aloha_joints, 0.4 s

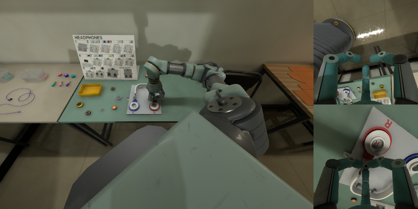R joints 45 57 -52 117 -153 123 140, 410 -319 39, 0 -1 -100, 68 74 -1, 15, tips 0 -15 131, 14 8 132, -13 7 132. L joints 74 80 -60 134 -127 128 74, 314 370 199, 0 0 -100, 42 91 0, 22, tips 0 19 133, 17 -10 132, -17 -9 133. Torso joints 360. Base. Head -41 55. Camera 78 -47 583, 43 -37 -82, -66 -75 0
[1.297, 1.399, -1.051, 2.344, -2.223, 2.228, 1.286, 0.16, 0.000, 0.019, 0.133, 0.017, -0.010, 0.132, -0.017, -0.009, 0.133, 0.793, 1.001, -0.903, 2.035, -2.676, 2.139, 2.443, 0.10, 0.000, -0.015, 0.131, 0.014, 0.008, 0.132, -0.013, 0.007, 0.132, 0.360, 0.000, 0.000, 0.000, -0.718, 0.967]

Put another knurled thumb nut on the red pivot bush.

[1.297, 1.398, -1.051, 2.344, -2.223, 2.229, 1.286, 0.16, 0.000, 0.018, 0.133, 0.017, -0.010, 0.132, -0.016, -0.009, 0.133, 0.813, 1.009, -0.931, 2.038, -2.655, 2.118, 2.339, 0.11, 0.000, -0.017, 0.132, 0.016, 0.008, 0.132, -0.015, 0.007, 0.132, 0.360, 0.000, 0.000, 0.000, -0.716, 0.967]
